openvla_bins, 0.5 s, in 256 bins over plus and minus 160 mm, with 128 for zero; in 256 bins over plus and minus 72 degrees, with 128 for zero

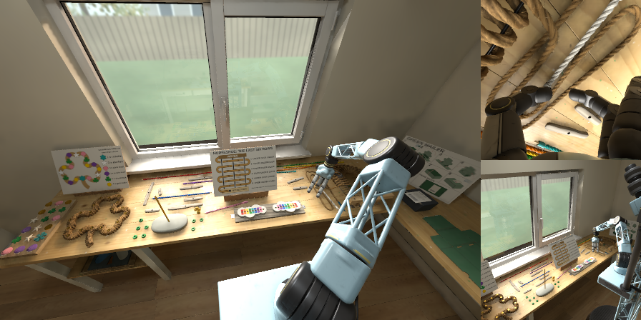R 557 182 1142, -9 82 56, -64 39 -67, 27, tips 0 -27 158, 30 123 158, 0 24 160, -30 123 158. Base. Camera 906, 0 -76 -65

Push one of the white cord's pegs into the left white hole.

139 141 140 128 128 128 46 128 128 128 128 128 128 128 128 128 128 128 128 128 128 128
